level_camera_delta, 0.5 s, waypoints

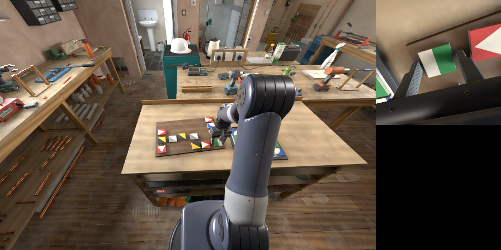R 183 645 472, 0 100 1, -100 0 -10, 58. Base. Camera 674, 0 72 69, 100 0 0

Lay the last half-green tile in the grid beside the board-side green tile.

R500500500500501501483 B500500500
